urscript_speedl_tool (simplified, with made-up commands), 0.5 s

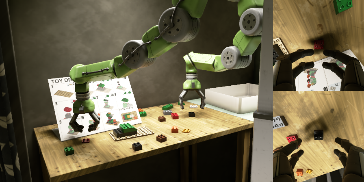R 291 365 1318, -1 99 -12, 100 0 -6, 90, tips 19 -53 147, 18 53 147, -18 53 147, -18 -53 147. L -239 383 1044, -1 100 7, -100 0 -8, 21, tips 18 18 131, 18 -19 130, -18 -18 130, -18 18 130. Base. Camera 427, -1 20 98, 100 4 0

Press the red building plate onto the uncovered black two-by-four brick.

right: speedl(in_tool([0.000, -0.001, 0.002, 0.01, -0.01, 0.00]), a=5)
right: rq_move(73)
right: set_thumb([0.000, 0.000, 0.000])
right: set_index([0.000, 0.000, 0.000])
right: set_middle([0.000, 0.000, 0.000])
right: set_ring([0.000, 0.000, 0.000])
left: speedl(in_tool([0.001, 0.001, 0.001, 0.00, 0.00, 0.00]), a=5)
left: rq_move(212)
left: set_thumb([0.000, 0.000, 0.000])
left: set_index([0.000, 0.000, 0.000])
left: set_middle([0.000, 0.000, 0.000])
left: set_ring([0.000, 0.000, 0.000])
set_base([0.000, 0.000, 0.000])
